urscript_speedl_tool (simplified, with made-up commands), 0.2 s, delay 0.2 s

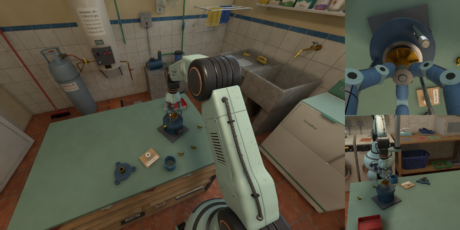R 3 557 590, 0 100 0, 5 0 -100, 21, tips 0 -19 146, 16 9 146, -16 9 146. Base. Camera 1573, 0 71 70, 100 0 0

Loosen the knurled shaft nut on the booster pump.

speedl(in_tool([0.000, 0.000, -0.007, 0.00, 0.00, 0.00]), a=5)
rq_move(207)
set_thumb([0.000, -0.033, 0.007])
set_index([0.027, 0.016, 0.007])
set_middle([-0.037, 0.021, 0.007])
set_base([0.000, 0.000, 0.00])
